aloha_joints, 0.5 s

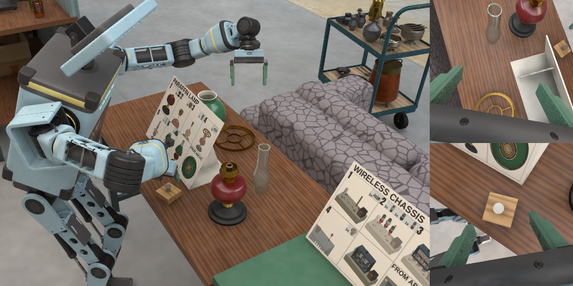R joints 124 37 -125 132 -112 35 22, 347 -61 128, 7 48 -88, 99 -16 -1, 80. L joints 101 33 -40 62 88 -106 125, 617 265 356, 8 -53 -85, -99 -13 -1, 110. Torso joints 453. Base. Camera 648 -1367 1257, -8 80 -59, 99 11 1
[1.756, 0.584, -0.706, 1.082, 1.538, -1.849, 2.190, 1.00, 2.159, 0.644, -2.189, 2.306, -1.959, 0.612, 0.378, 0.72, 0.453, 0.000, 0.000, 0.000]

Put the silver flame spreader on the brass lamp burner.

[1.756, 0.584, -0.706, 1.080, 1.537, -1.848, 2.189, 1.00, 2.063, 0.611, -2.209, 2.248, -2.022, 0.563, 0.295, 0.72, 0.453, 0.000, 0.000, 0.000]
